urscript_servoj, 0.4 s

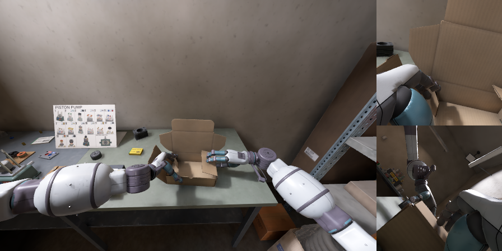R joints 49 44 -30 93 134 -60 -103, 680 -141 83, 29 74 -60, -17 66 73, 70, tips 21 13 153, 30 103 155, 6 103 154. L joints 86 55 -90 125 11 -51 128, 663 61 68, 23 -64 -74, -95 -31 -3, 119, tips 21 22 147, 36 -127 155, 4 -123 154. Torso joints 462. Base. Head 0 33. Camera 212 0 622, 84 0 -54, 0 -100 0
servoj([0.8521, 0.7662, -0.5171, 1.6152, 2.3381, -1.0469, -1.7922]) # right
rq_move(106) # right
set_thumb([0.021, 0.013, 0.153]) # right
set_index([0.030, 0.103, 0.155]) # right
set_middle([0.006, 0.103, 0.154]) # right
servoj([1.5059, 0.9593, -1.5633, 2.1748, 0.1834, -0.8932, 2.2269]) # left
rq_move(0) # left
set_thumb([0.021, 0.022, 0.147]) # left
set_index([0.036, -0.127, 0.155]) # left
set_middle([0.004, -0.123, 0.154]) # left
set_torso([0.462])
set_base([0.000, 0.000, 0.0000])
set_head([-0.0008, 0.5751])

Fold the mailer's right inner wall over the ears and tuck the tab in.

servoj([0.8888, 0.7600, -0.5507, 1.6262, 2.2672, -1.0401, -1.7974]) # right
rq_move(122) # right
set_thumb([0.021, 0.018, 0.153]) # right
set_middle([0.006, 0.098, 0.154]) # right
servoj([1.5125, 0.9572, -1.5690, 2.1624, 0.2227, -0.8792, 2.2192]) # left
set_thumb([0.022, 0.021, 0.148]) # left
set_index([0.030, -0.125, 0.155]) # left
set_middle([0.006, -0.126, 0.154]) # left
set_base([0.000, 0.000, 0.0002])
